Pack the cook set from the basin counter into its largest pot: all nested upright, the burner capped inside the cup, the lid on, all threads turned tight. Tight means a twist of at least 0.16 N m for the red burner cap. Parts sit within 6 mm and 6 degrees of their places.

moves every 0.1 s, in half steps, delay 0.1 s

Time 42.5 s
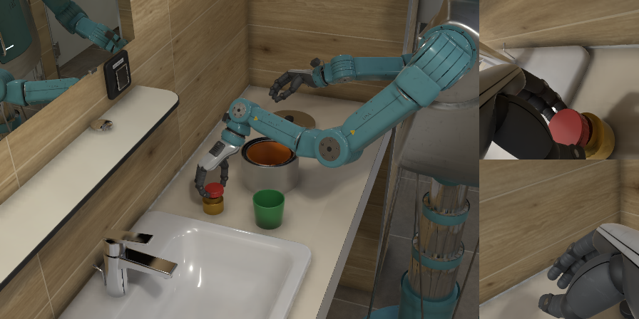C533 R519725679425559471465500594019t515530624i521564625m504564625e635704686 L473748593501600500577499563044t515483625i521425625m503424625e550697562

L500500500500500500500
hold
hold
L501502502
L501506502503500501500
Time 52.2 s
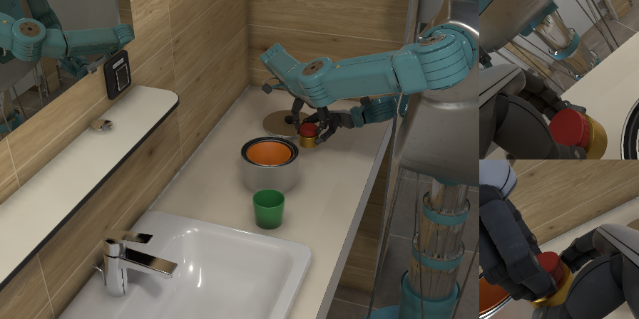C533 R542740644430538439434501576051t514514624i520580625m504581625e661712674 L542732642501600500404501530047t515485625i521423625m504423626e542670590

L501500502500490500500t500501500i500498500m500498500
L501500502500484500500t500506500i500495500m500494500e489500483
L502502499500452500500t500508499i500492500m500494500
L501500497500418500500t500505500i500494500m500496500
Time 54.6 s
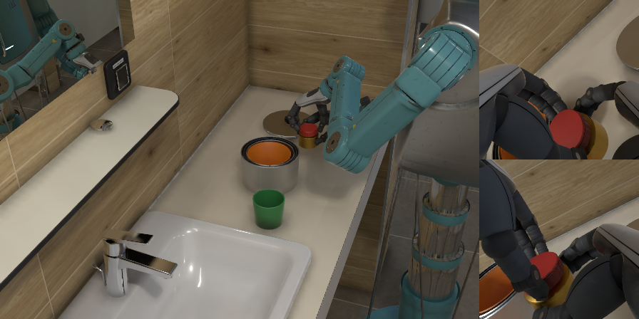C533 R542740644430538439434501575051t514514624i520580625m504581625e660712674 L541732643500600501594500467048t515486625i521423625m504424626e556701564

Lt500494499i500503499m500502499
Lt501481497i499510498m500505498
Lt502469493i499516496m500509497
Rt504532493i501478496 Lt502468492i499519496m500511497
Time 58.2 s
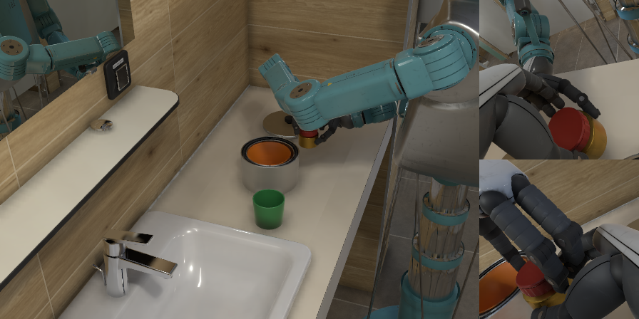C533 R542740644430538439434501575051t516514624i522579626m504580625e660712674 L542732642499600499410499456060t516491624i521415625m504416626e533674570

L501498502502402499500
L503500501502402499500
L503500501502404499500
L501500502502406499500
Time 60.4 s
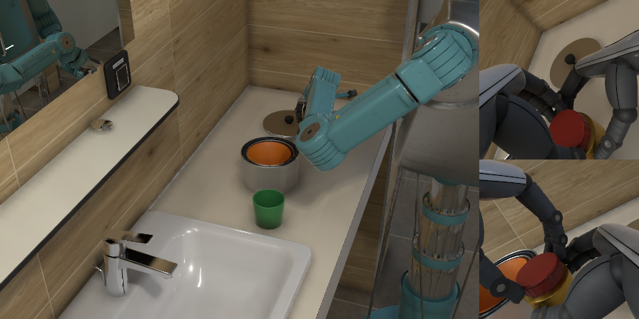C533 R542740644430538439434500575051t516514624i523579626m504580625e660712674 L542732643500600500535500406044t515485624i522426625m504427625e539688548

L504502498499574498500
L501502497500594500500
L499502498500596500500e461440520
L499500498500576500500
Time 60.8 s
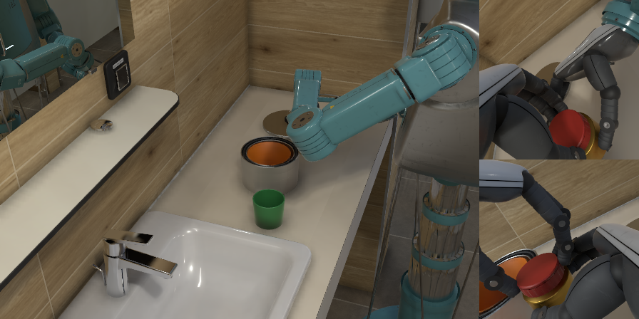C533 R542741644430538439434501576051t515514624i522579626m504580625e661712674 L542732643500600500484500401044t515485624i522426625m504426625e533681548

L498498501502540499500
hold
hold
hold
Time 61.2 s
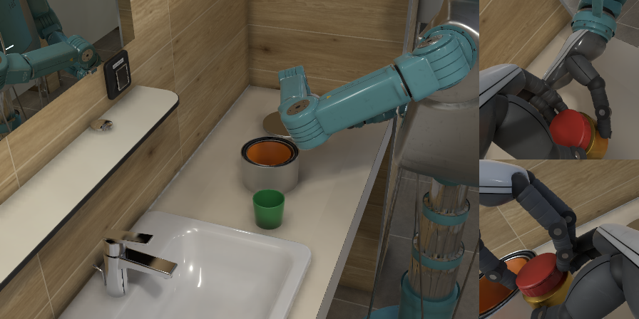C533 R542740644430538439435500576051t516514624i522579626m504580625e660712674 L542732643500600500458501409044t515485624i522426625m504427625e530675551

L500502500498516501500
R501500502500498500500 L500502500498530501500
Ri498478495m500489498 L499502498500536500500
R500500500500498500500 L499502498499538498500
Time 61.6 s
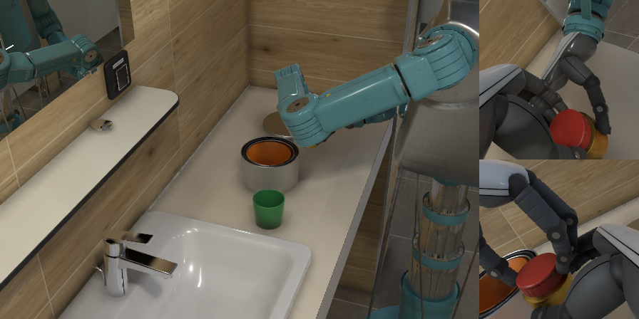C533 R542741644431538439434501575051t516514624i522579626m504580625e660712674 L542732643500600500443500418044t516485624i522426625m504427625e530675554

R500500500500498500500 L499500498499538498500
L500500500500538500500
R501500502500498500500 L500500500501536502500
R501500502500496500500 L500500500500536500500
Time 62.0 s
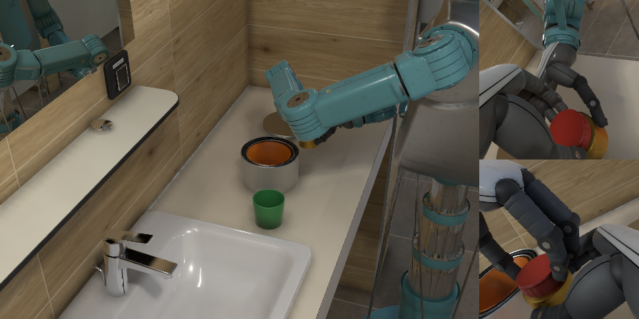C533 R542741644431538438433501575051t516513624i521579625m504580625e660711675 L542732643501600500425501434044t516485624i522426625m504427625e531675559

L500500500500538500500
L500502500500536500500
R501498502500498500500 L499500498498528501500t499468492
L499500498498518501500
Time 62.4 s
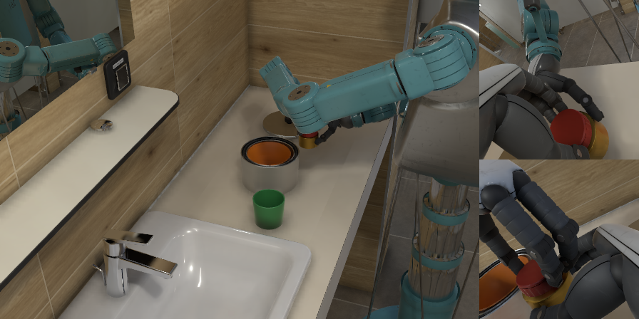C533 R542741644432538437432501574051t517513624i521579625m504580625e660711676 L542732643501600500411501455044t519485624i522426625m504427625e532674566

Rt501533492 L499500498500514500500
R500500500500500500500 L500500500500496500500t496468492i499522494
hold
hold
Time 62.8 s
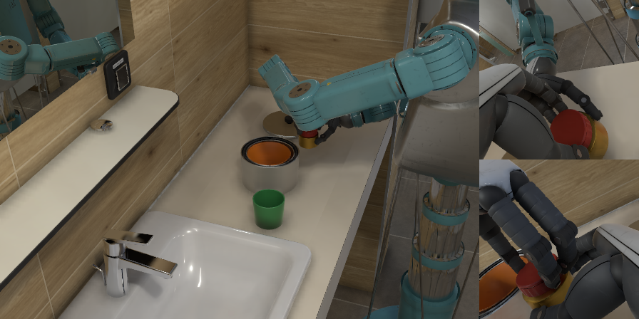C533 R542741644432538438433500574051t516513624i521579625m504579625e660711676 L542732643501600500410501457043t518485624i522426625m504427625e532673568

hold
hold
L500500500500510500500
L500500500500518500500
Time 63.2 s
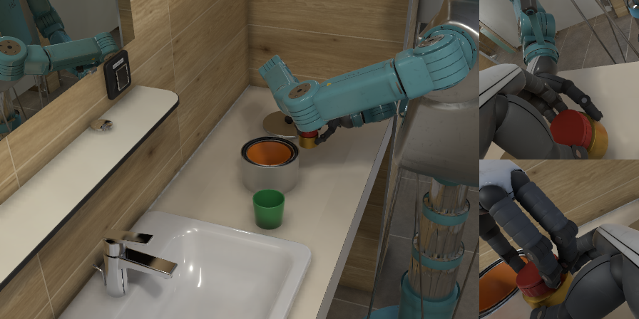C533 R542741644432538438433500574051t516513624i521579625m504579625e660711676 L542732643501600500409501458044t517485624i522426625m504427625e532674568

Rt500533492 L500500500500522500500
L500500500500522500500t496468492
L500500500500514500500
L500500500500506500500
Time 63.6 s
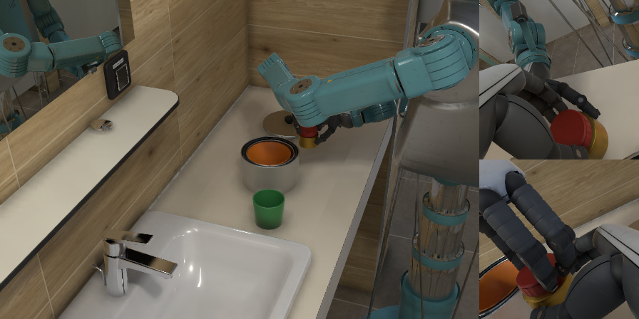C533 R542741644432538438433500574051t516513624i521579625m504579625e660711676 L542732643501600500404501471043t517485624i522426625m504427625e533673572

hold
hold
Rt499517497i500489498m501495499 L500500500500498500500
Rt500499500i500499500m500499500 L500500500500494500500
Ri500501500m500501500 L500500500500492500500t495468492
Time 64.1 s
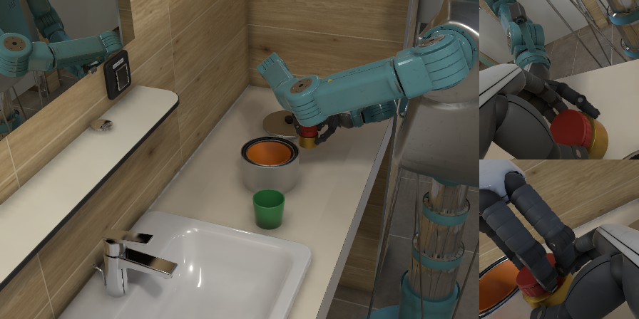C533 R542741644432538438433500574052t516513624i521580625m504580625e660711676 L542732643501600500405501469043t517485624i522426625m504427625e533673571

Rt500498500i500501500m500502500 L500500500500492500500
Rt500499500i500502500m500503500 L500500500500492500500
R503500501t500498500i500502500m500503500 L500500500500492500500
R517500516t499492500i500507500m500508500 L500500500502492499500t504468492i498520495m501513496
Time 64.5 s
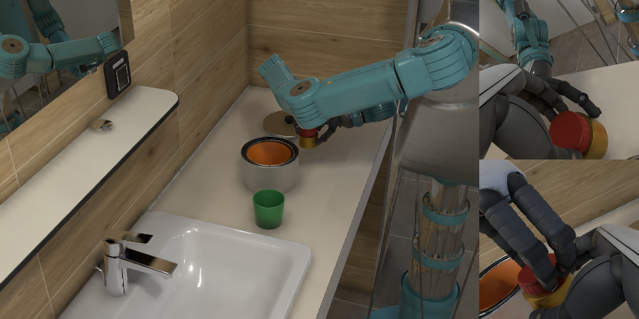C533 R542741644432538437432500574057t517511624i521583625m504582625e660711676 L542732643501600500407501463043t509485624i522427625m504426626e533673569

R536500533t499491500i500511500m500510500 L500494500502492499500
R545496551502500499500t499494500m500507500 L499472498500494500500t508468493
R537488562504500495500i500502500m500502500 L495446491500494500500
R496466565510502488500 L486428469500484500500e472468447
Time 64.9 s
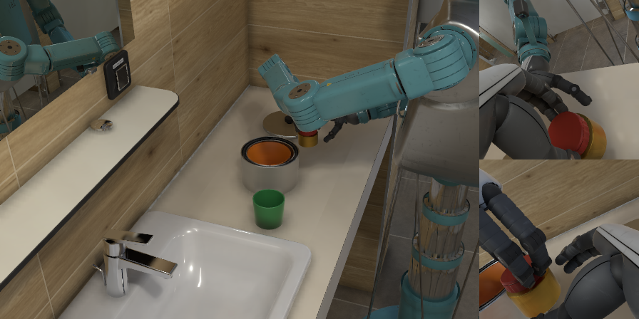C533 R549740650432538437432500574074t516503625i521593625m504591625e666709680 L542730642501600500409501459044t509485624i521427625m505426626e532673568

R452448564518504482500i500497500 L473426444500474500500
R432442556520504478500t500501500e408438596 L461442421500464500500t506467492m500512496
R434446551520502478500 L455464406500456500500
R449456540516502483500 L455482397499452498500
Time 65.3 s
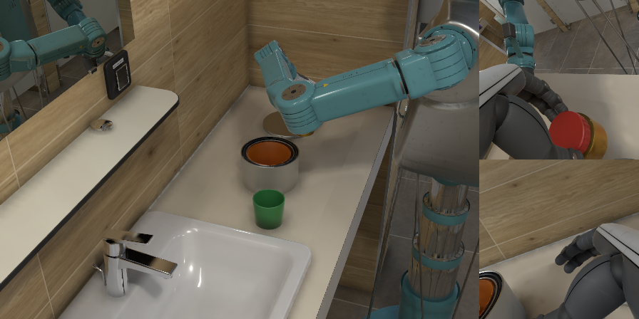C533 R542731664436552444434500575073t515503624i521591625m504591625e656698700 L536716632500600501418501443044t512486624i521427625m505427626e526667551

R464468526510500488500 L455492397499452498500
R481484512506500495500 L453498398500452500500
L450502397500450500500e533470386
R500500500 L450504397499450498500
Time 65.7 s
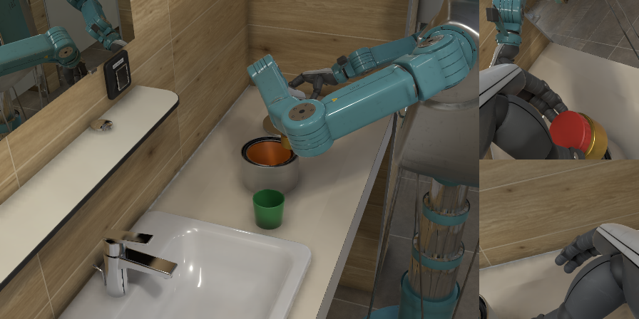C533 R534725670441562449435500576072t515503624i521591625m504591625e645691706 L526713610500600501443501418044t513486624i521427625m504427625e529664524

L454508400499450498500t505467492
L457518410498448501500
L462532418498448501500
L471548436500450500500
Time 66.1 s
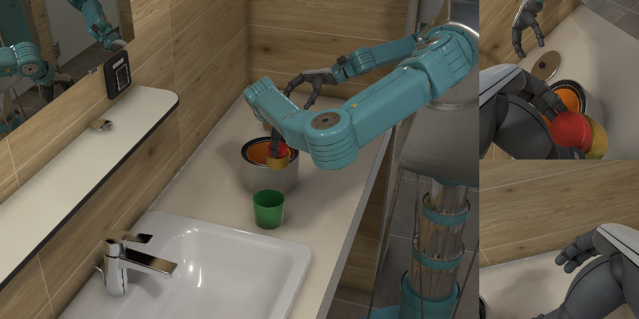C533 R534725670441563449435500576072t515503624i521591625m504591625e645691706 L516715589500600500478500402044t514486624i521427625m504427625e538657503

L478560453500452500500
L487558475500462500500
L494550489498474501500
L499528498499486503500
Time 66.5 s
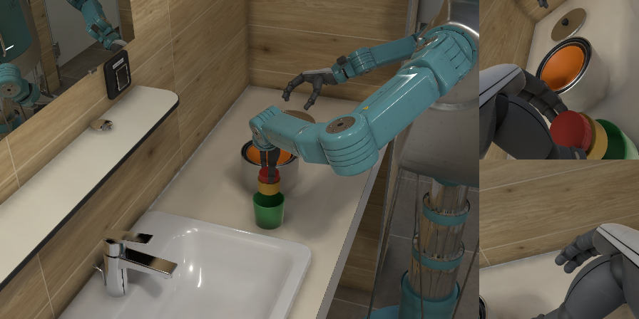C533 R534725670441563449435500576072t515503624i521591625m504591625e645691706 L511727579501600500512500401044t515486624i521427625m504427625e544655496

hold
L502500499500500500500
hold
L500500500500500500500
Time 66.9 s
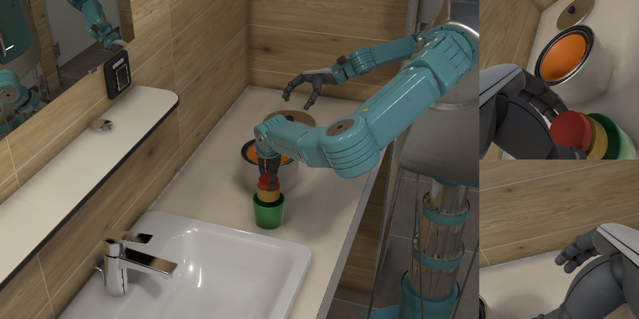C533 R534725670441563449435500576072t515503624i521591625m504591625e645691706 L511731578500600500518500402044t515486624i521427625m504427625e544656496

hold
hold
L500518504495500498500
L498538510490500498500
L499548507491500500500
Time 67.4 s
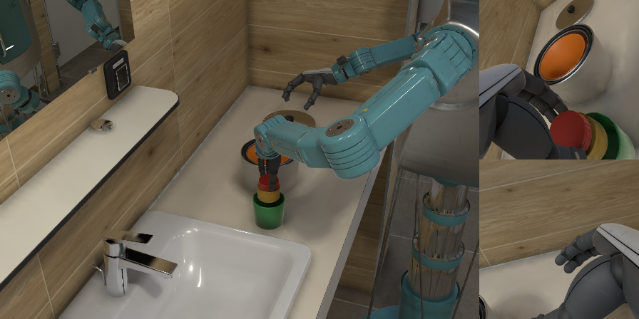C533 R534725670441563449435500576072t515503624i521591625m504591625e645691706 L511732579500600499518499402044t515486624i521427625m504427625e544657497

L499546503496500500500
L500538500
L500528500t503474495i499515496m500508498
L502516499t501491499i500505499m500503499
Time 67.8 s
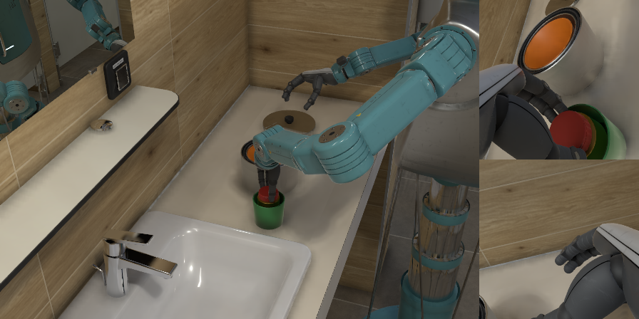C533 R534725670441563449435500576072t515503624i521591625m504591625e645691706 L510742580501600495518495402044t515486624i521427625m504427625e542663501

L500504500t500501500i500499500m500499500
Li500499500m500499500
Lt500502500i500498500m500498500
Lt500502500i500498500m500498500
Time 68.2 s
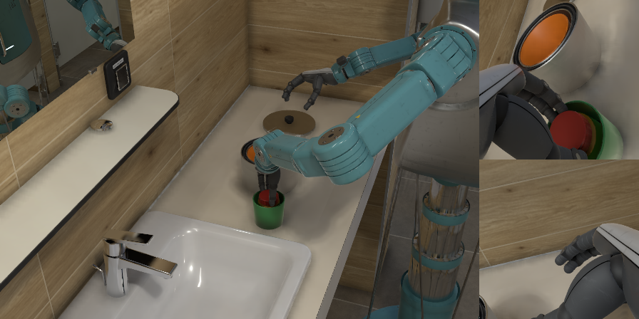C533 R534725670441563449435500576072t515503624i521591625m504591625e645691706 L510744579501600495518495402048t515488625i521425625m504426625e542663501

Lt500504500i500494500m500494500
Lt500502500i500494500m500493500
Lt500499500
hold
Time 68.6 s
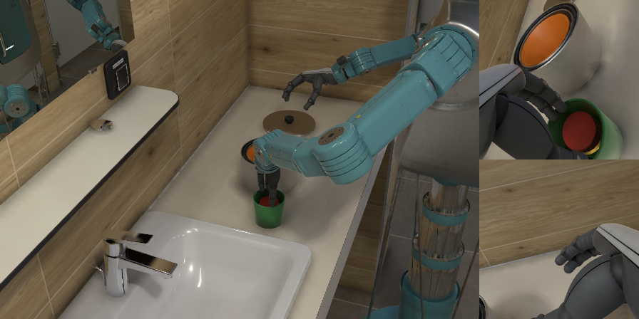C533 R534725670441563449435500576072t515503624i521591625m504591625e645691706 L510744580501600495518495402055t515491625i521420625m504421625e542663501

L500498500
L500490500
L500478500t500502500i500497500m500497500
L500476500t500507500i500491500m500492500
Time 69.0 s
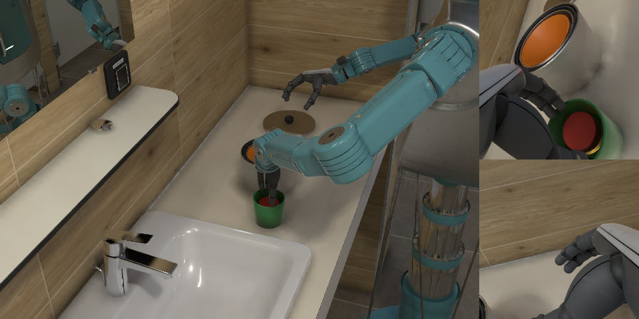C533 R534725670441563449435500576072t515503624i521591625m504591625e645691706 L510743580501600495518495402056t515489625i521419625m504418625e542663501

L500482500t500513500i500486500m500487500e498484496
L500490500t500517500i500483500m500483500
L500496500t500514499i500487500m500486500
hold
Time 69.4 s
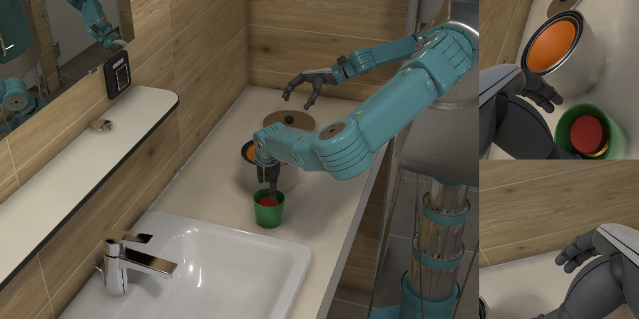C533 R534725670441563449435500576072t515503624i521591625m504591625e645691706 L510739580501600495518495402087t515504625i521401626m504403626e542660500

Lt500503499i500498499
L500502500
L501518497505500502500
L503534496510500502500
